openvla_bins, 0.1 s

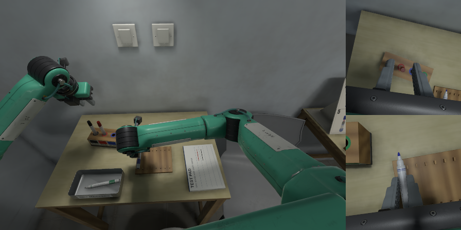R -147 153 679, -2 36 93, 100 -3 4, 13. L -346 -50 618, -3 31 95, 100 -6 6, 30. Base. Head -11 46. Camera 1416, 0 -69 -72

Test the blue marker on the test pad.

144 126 129 119 124 117 0 128 128 128 128 128 128 71 128 128 128 128 128
